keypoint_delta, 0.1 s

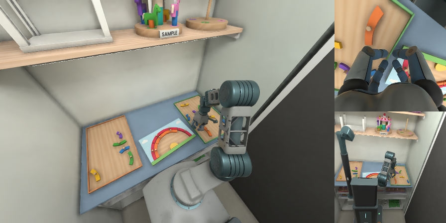R 239 714 510, -1 100 -1, -99 -1 -16, 23, tips 0 -21 158, 21 0 157, 0 21 157, -21 0 157. Base. Camera 785, 0 73 69, 100 0 0

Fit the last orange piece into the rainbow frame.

R540500501505499493495499507t500500500i500500500m500501499r499500499 B500500500
